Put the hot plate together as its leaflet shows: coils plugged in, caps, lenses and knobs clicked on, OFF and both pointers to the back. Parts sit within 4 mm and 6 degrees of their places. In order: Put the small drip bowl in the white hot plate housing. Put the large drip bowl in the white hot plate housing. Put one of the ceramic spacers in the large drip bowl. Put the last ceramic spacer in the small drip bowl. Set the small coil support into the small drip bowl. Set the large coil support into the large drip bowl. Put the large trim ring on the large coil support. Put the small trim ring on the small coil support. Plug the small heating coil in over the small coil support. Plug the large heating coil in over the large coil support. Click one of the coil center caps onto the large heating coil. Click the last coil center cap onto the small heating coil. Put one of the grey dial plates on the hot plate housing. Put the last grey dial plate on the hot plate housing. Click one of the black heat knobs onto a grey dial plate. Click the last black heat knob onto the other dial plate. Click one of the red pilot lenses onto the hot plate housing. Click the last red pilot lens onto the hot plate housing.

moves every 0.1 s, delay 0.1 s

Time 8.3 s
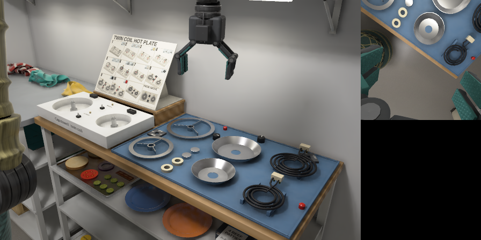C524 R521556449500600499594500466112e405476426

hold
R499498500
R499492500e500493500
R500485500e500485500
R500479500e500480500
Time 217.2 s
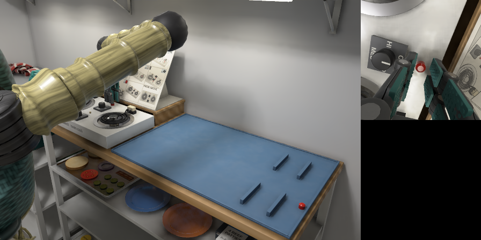C524 R428619585500600500563500578024e496533489

R521472478500501500500e519483473
R530487469e527491467
R537498464e531496462
R538502463499501500500e531498460
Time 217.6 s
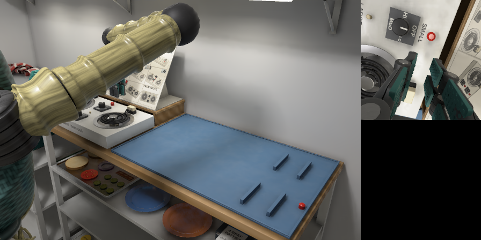C524 R442612570500600500564500577024e507528475

R537502463e529499459
R537502463500501500500e528500457
R538503463e526502456
R538504463499501500500e524502456
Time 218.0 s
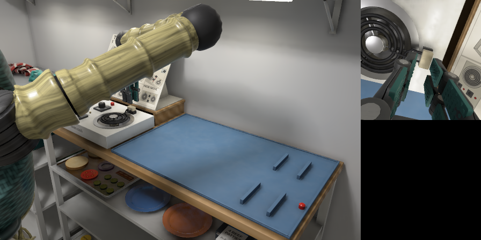C524 R457613555500600501564499576024e520528456

R537504463e522503456
R536503463499501500500e520504455
R537503462e518506454
R538502463e516506453
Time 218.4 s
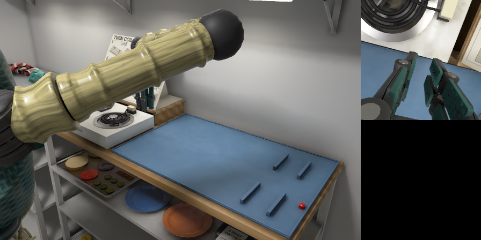C524 R473615539499600500566500575024e529530435

R538502463499501500500e514507452
R537503463e513509451
R536503463499501499500e511509451
R537503463e508508451
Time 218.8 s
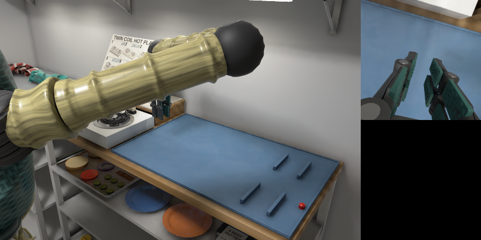C524 R492616520500600500567500575024e535534412

R537503464500501500500e506510451
R537502464500501500500e504511451
R537503463e502512452
R537503463499501500500e500513454
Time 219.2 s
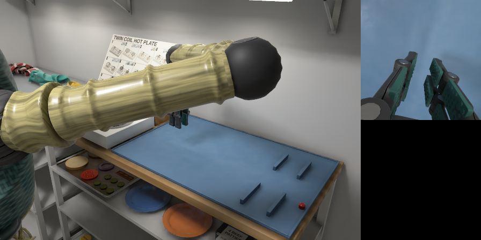C524 R507617505499600501567500574024e537539390

R536503464e498513455
R537502463499501499500e496513457
R537502463499501499500e495515457
R537503463e494517458
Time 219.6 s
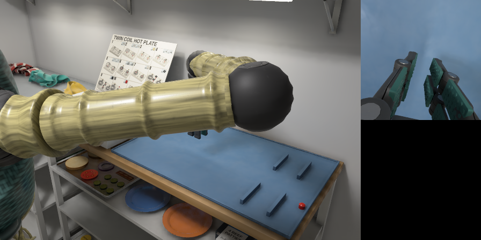C524 R524618488499600500568500573024e535545369

R537503463499501500500
R537503464
R537502464500501499500
R537502463500502499500
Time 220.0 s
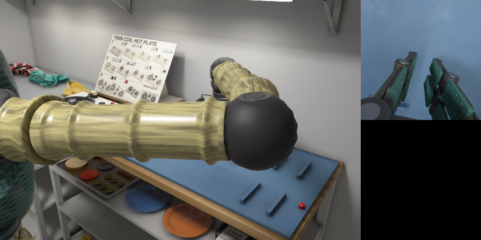C524 R540620472499600500569500572024e531552352

R537502463e489517469
R538502463e489517472
R537502464499501499500e489515474
R537502464
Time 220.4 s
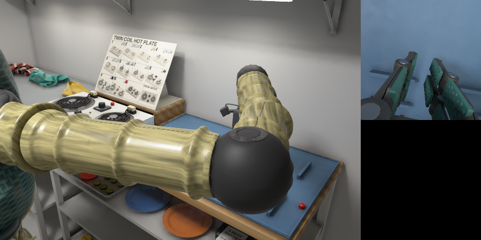C524 R557621455499600500571500571024e526560339

R536502464
R537502464499501499500
R537503464
R536503464500501500500
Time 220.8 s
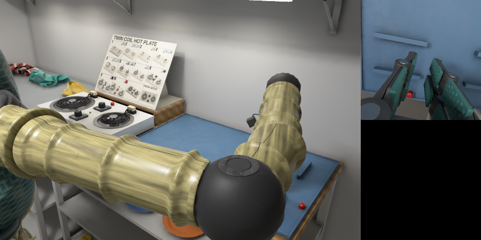C524 R576623436499600500571501570024e521565330

R535504465
R532506468499501499500
R524511477
R511515490
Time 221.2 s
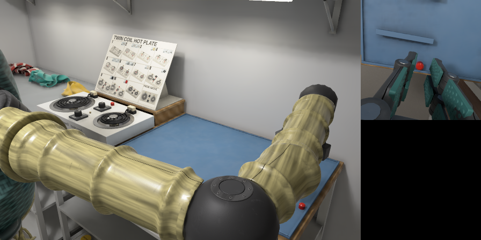C524 R589627423499600500572501569024e519568326

R501513499
R498505502
hold
hold
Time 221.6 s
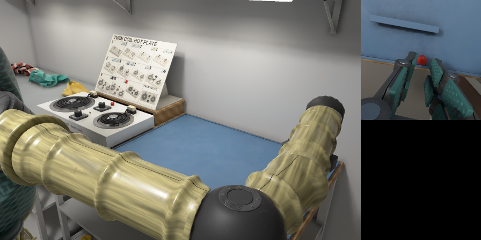C524 R589630423499600500572501569024e519568326

hold
hold
R496498503
R496499503
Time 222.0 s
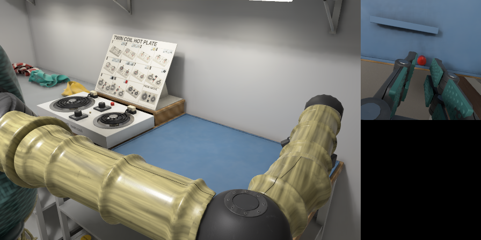C524 R589630423500600499572501569024e519568326

R495499504
R496499503
hold
R499501501
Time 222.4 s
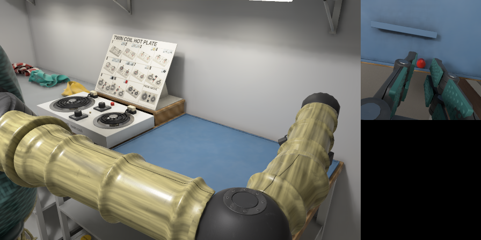C524 R587629424500600499572501569024e519568326

hold
hold
hold
hold
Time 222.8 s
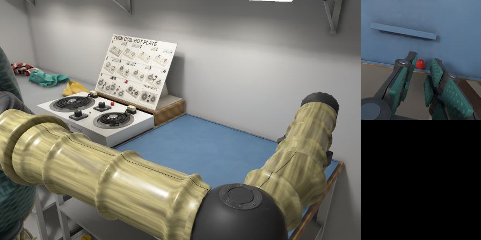C524 R587629425500600499572501569024e519568326

hold
hold
hold
R502508498
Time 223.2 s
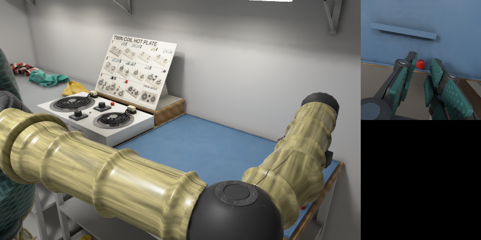C524 R587630424500600499572501569024e519568326

R504515497501500499500
R504518498
R502517499
R500513500
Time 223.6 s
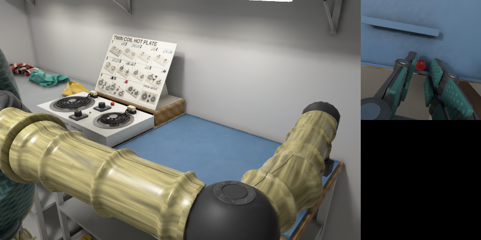C524 R589636424500600500572500569024e519568326

R499509500
R499504500
hold
hold
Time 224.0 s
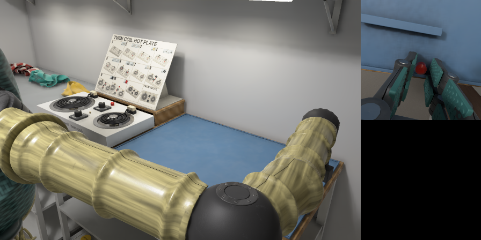C524 R589639423500600500572500569023e519569326

R497501502
hold
hold
R498501501
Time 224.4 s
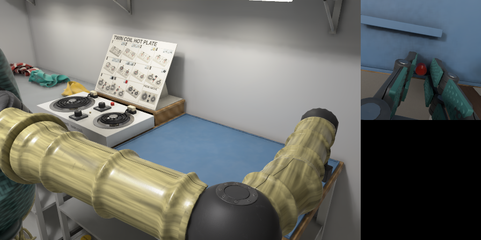C524 R589639424501600500572500569023e519569326

hold
hold
R498501501500500501477
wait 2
R499500501
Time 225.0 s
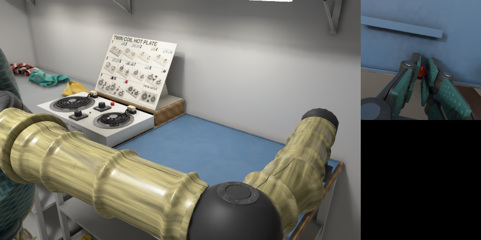C524 R588639424500600499572501569012e519568327

R498494501
R498484502
R491477507
R478475516
